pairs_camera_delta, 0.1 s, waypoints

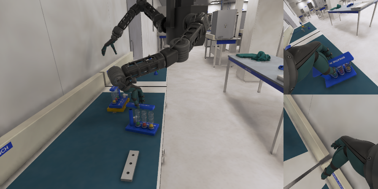R -300 -382 1568, 5 92 38, -94 18 -31, 96, tips 15 -12 123, 21 106 124, 4 106 125, -13 107 122. L -9 54 901, 28 92 28, -37 37 -85, 31, tips 15 -22 124, 24 -68 125, 6 -68 125, -10 -43 56. Base. Camera 555, -5 -92 -38

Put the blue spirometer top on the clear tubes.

L: position x=-1 y=+14 z=+5 rotation rx=-0.3 ry=-0.4 rz=-0.2 grip=-14 thumb thumb_x=+2 thumb_y=-19 thumb_z=-5 index index_x=-1 index_y=+11 index_z=-3 middle middle_x=+0 middle_y=+10 middle_z=-3 ring ring_x=+0 ring_y=+1 ring_z=+0 | base forward=+0 left=+0 turn_left=+0.0
